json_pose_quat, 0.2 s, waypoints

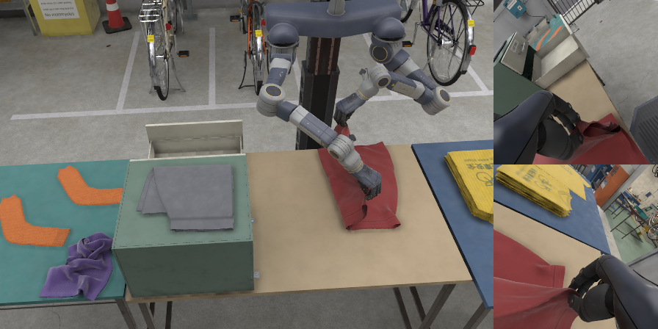R 597 52 959, 1 3 -100, 36 93 3, 0, tips 15 44 122, 21 58 126, 4 56 125, -13 51 121, -27 53 109. L 246 35 1007, 1 2 -100, -8 100 2, 0, tips 16 -42 121, 21 -58 125, 4 -58 125, -13 -54 122, -27 -55 110. Base. Camera 1637 -424 2181, -70 3 -71, 6 100 -2
{"right": {"position": [0.597, 0.052, 0.959], "rotation": [0.001, 0.181, 0.983, 0.016], "gripper": 0.000, "thumb": [0.015, 0.044, 0.122], "index": [0.021, 0.058, 0.126], "middle": [0.004, 0.056, 0.125], "ring": [-0.013, 0.051, 0.121], "little": [-0.027, 0.053, 0.109]}, "left": {"position": [0.246, 0.035, 1.007], "rotation": [0.003, -0.042, 0.999, 0.009], "gripper": 0.000, "thumb": [0.016, -0.042, 0.121], "index": [0.021, -0.058, 0.125], "middle": [0.004, -0.058, 0.125], "ring": [-0.013, -0.054, 0.122], "little": [-0.027, -0.055, 0.110]}, "base": [0.000, 0.000, 0.000]}

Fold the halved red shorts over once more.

{"right": {"position": [0.595, 0.073, 0.953], "rotation": [0.006, 0.185, 0.982, 0.020], "thumb": [0.017, 0.058, 0.116], "index": [0.020, 0.045, 0.121], "middle": [0.004, 0.051, 0.123]}, "left": {"position": [0.243, 0.064, 1.000], "rotation": [0.003, -0.042, 0.999, 0.011], "thumb": [0.017, -0.055, 0.116], "index": [0.021, -0.047, 0.121], "middle": [0.004, -0.053, 0.123]}}
